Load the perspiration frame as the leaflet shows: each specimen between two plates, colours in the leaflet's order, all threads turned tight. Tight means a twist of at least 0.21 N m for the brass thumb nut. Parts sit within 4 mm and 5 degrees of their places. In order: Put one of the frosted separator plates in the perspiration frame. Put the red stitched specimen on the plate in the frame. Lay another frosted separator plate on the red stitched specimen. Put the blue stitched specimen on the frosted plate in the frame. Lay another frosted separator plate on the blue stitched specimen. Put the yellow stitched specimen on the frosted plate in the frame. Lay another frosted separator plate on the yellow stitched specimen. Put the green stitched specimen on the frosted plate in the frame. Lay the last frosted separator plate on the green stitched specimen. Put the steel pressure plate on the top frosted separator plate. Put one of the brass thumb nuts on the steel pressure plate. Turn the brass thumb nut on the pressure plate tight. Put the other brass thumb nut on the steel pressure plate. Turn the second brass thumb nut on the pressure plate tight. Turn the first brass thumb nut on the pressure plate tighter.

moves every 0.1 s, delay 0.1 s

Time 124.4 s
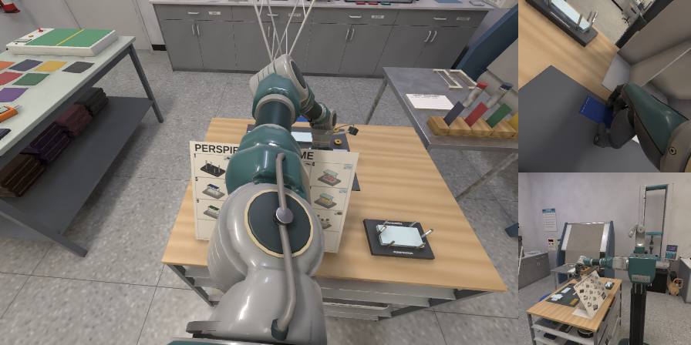C550 R554657371500600498490498401022t517521607i517571608m507544565r490541558l478541553e510556354 E414550

R499493498
R499491499
R499491499
R499494498
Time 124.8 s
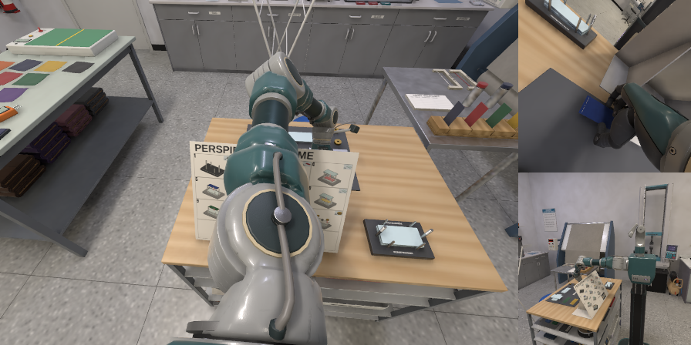C550 R554654371499600498490498401022t517521607i517571608m507544565r490542557l478541553e508555354 E414550

hold
hold
hold
R499491499
R499483499
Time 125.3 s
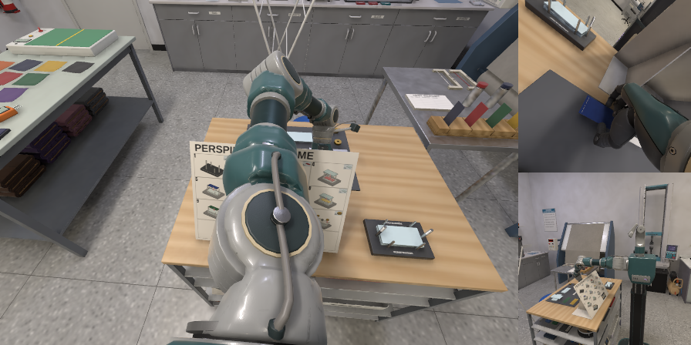C550 R554654370499600498490498401022t517521607i517571608m507544565r490542557l478541553e507555354 E414550

R500473500500502500500
R502469500501504500500
R506475502503509499500
R510486503504515498500
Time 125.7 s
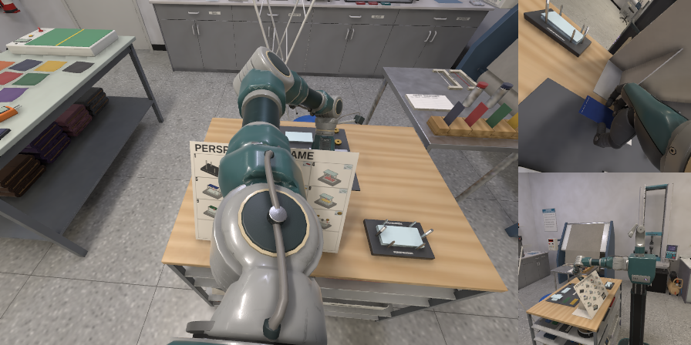C550 R555644371499600499487499401022t517521607i517571608m507544565r490542557l478541553e501553354 E414550

R514493504505518498500
R515496504505518499500
R513497504506518499500
R513498504506518499500
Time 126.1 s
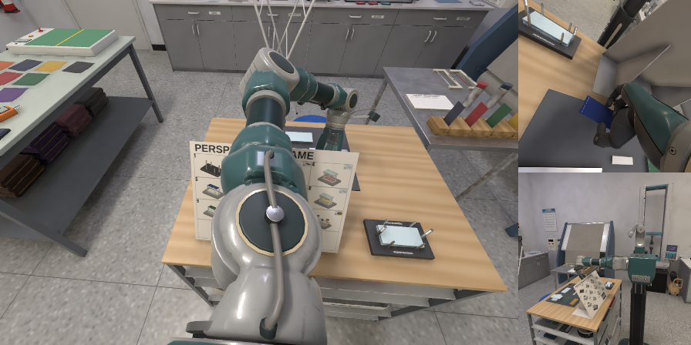C550 R560641373502600505464505407022t517521607i517571608m507544565r490542557l478541553e506554354 E414550

R513498503506517499500
R513498503506517499500
R513498503507518499500
R513498502507518500500
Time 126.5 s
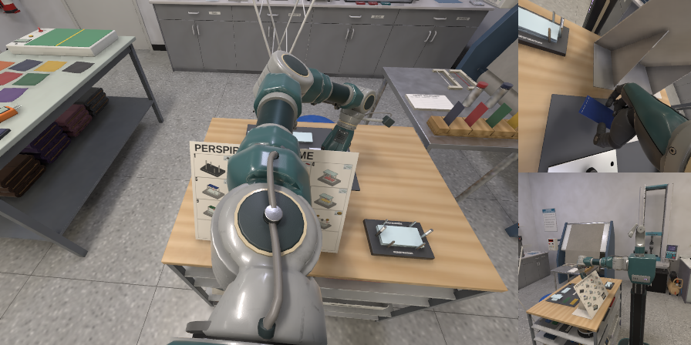C550 R566640376507599512439514422022t517521607i517571608m507544565r490542557l478541553e514555353 E414550

R513498501507517500500
R514499501507517500500
R513499500507517500500
R513498499507518500500
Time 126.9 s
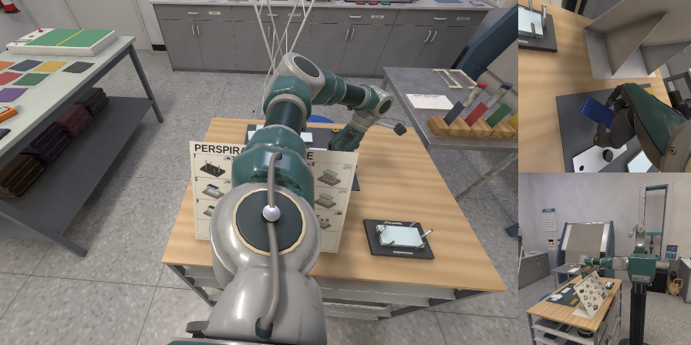C550 R572640377510598519423520439022t517521607i517571608m507544565r490542557l478541553e518555352 E414550

R513498498508517500500
R514498497508517501500
R515497495508517501500
R515497492508517500500
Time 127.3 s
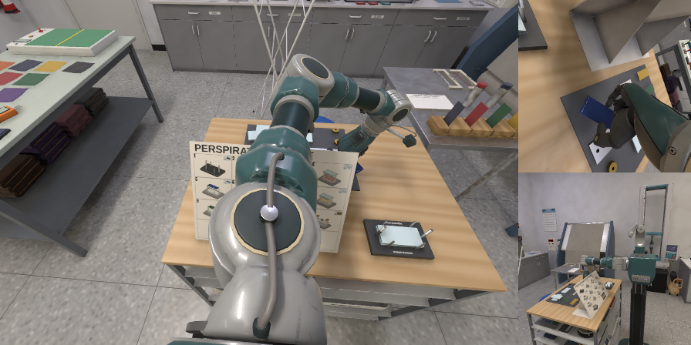C550 R578639377515595525411524462022t517521607i517571608m507544565r490542557l478541553e522555351 E414550

R515496488508517499500
R515495485507517499500
R516493480507517499500
R517493474507518499500
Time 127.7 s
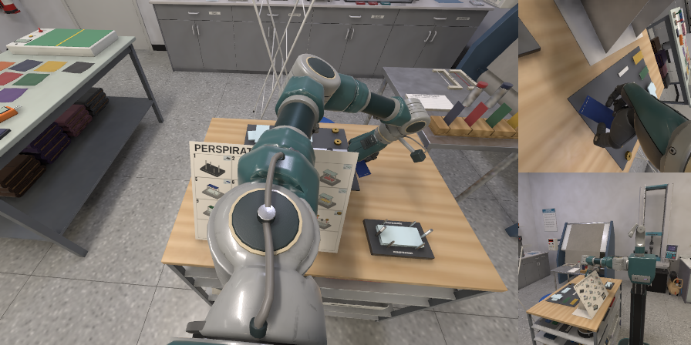C550 R585638374523592531404527489022t517521607i517571608m507544565r490542557l478541553e525555351 E414550

R516491466506518499500
R515490460505518500500
R513489457504518501500
R511490456502518503500
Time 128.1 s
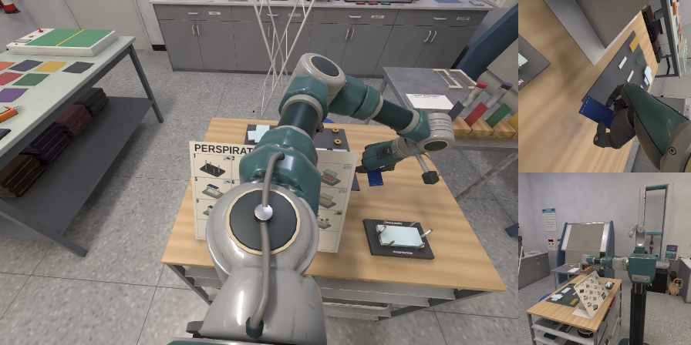C550 R593634361532590531405528516022t517521607i517571608m507544565r490542557l478541553e527554350 E414550

R508492459502518505500
R506493464502518506500
R505494469501517506500
R504495474501517507500
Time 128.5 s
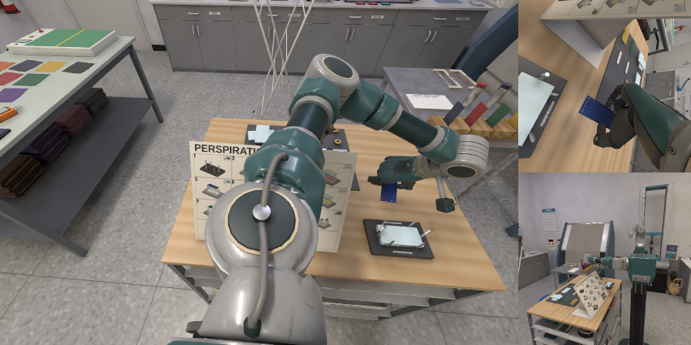C550 R597631342533591525413520544022t517521607i517571608m507544565r490542557l478541553e534553347 E414550

R503497477501517508500t500504498i500495499
R503497479502517508500
R502498482502517508500
R502498483501517508500
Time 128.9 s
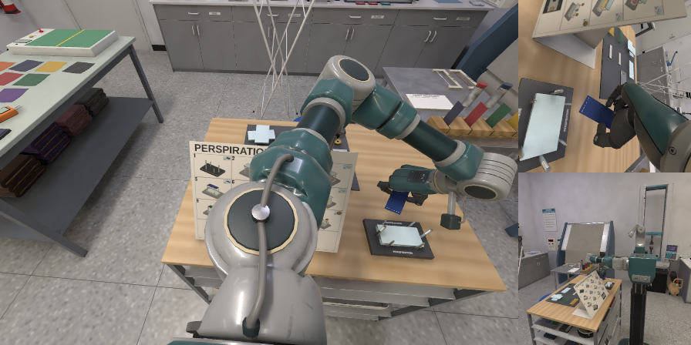C550 R599629333528594519425510565022t517521606i517572608m507544565r490542557l478541553e540553344 E414550

R502498484501517507500
R502498485501517507500
R501499486501517507500
R501500488500517508500
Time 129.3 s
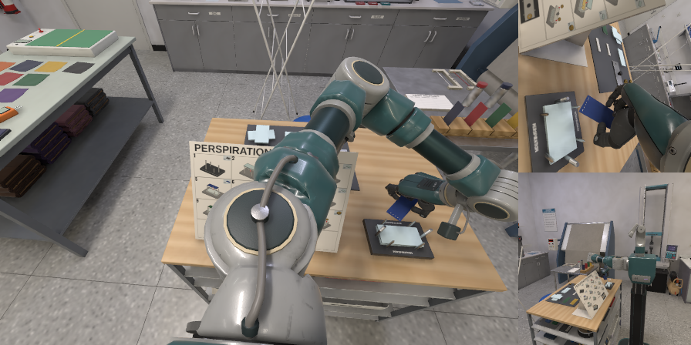C550 R600629327523596514440502580022t517522606i517572608m507544565r490542557l478541553e544553343 E414550

R502500488500517507500
R502500488500517507500
R501500488500517507500
R501501489499517507500
